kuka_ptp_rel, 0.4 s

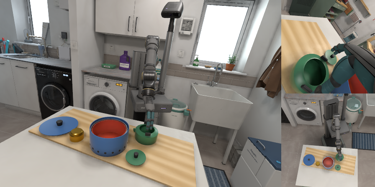R joints 23 13 9 114 5 16 -10, 513 -101 101, 0 0 -100, 99 -17 0, 81, tips 13 -23 96, 18 101 96, 4 102 98. Torso joints 544. Camera 1037 -278 422, -92 22 -33, 19 97 12

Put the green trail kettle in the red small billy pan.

PTP_REL {A1 1.23, A2 4.06, A3 1.28, A4 1.01, A5 0.94, A6 -4.95, A7 -2.36}
